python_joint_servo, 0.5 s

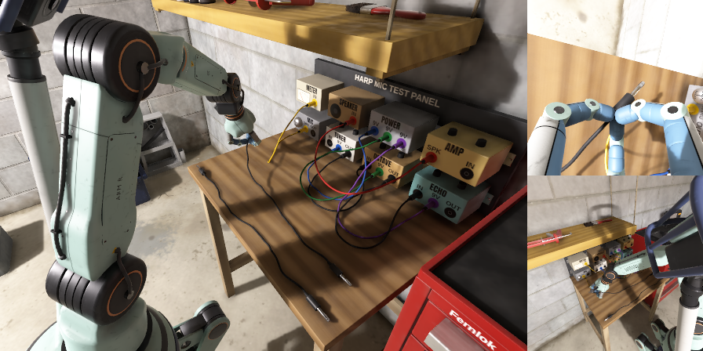R joints -36 5 106 -13 30 59, 473 309 62, 38 28 -88, 90 -34 28, 3, tips 0 -9 132, 8 5 128, -7 7 133. Torso joints 8. Base. Camera 96 -428 535, 40 70 -60, 84 -53 -6
arm.servo_j([-0.622, 0.093, 1.847, -0.220, 0.518, 1.038])
arm.gripper.move(0.003)
arm.move_thumb(0.000, -0.009, 0.132)
arm.move_index(0.008, 0.005, 0.128)
arm.move_middle(-0.007, 0.007, 0.133)
torso.move(0.008)
base.move(0.000, 0.000, 0.000)

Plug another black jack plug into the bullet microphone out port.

arm.servo_j([-0.724, 0.208, 1.711, -0.863, 0.683, 2.179])
arm.gripper.move(0.000)
arm.move_thumb(0.000, -0.002, 0.128)
arm.move_index(0.004, 0.003, 0.126)
arm.move_middle(0.001, -0.001, 0.125)
